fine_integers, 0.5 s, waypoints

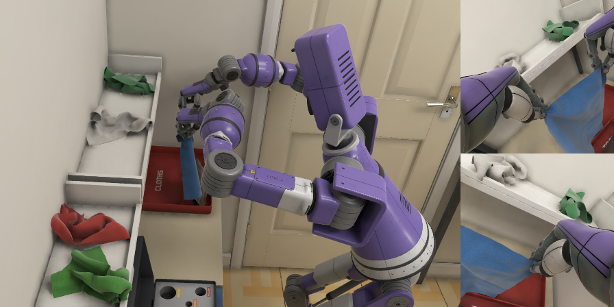R 596 -289 285, 10 16 -98, 99 8 11, 0, tips 15 39 125, 23 49 125, 8 50 126, -10 43 56. L 557 -118 323, 18 -13 -98, -98 11 -19, 0, tips 15 -41 125, 25 -49 125, 7 -46 125, -10 -43 56. Base. Camera 242 1267 1305, 10 -80 -59, -98 -19 9
59556,-28873,28488,-20931,-22788,-2883,0,1509,3935,12536,2348,4883,12523,799,4971,12615,-994,4275,5571,55725,-11826,32301,-20365,23099,-3360,0,1537,-4075,12511,2526,-4918,12539,732,-4599,12486,-997,-4340,5560,0,0,0

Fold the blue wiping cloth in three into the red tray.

60162,-32015,29688,-22829,-23285,-1527,0,1662,6021,11765,2059,3959,12146,483,3999,12139,-990,4210,5626,56142,-13986,30701,-21348,22267,-3440,0,1735,-6064,11737,2121,-3967,12175,546,-3889,12076,-996,-4346,5558,-4,20,-5
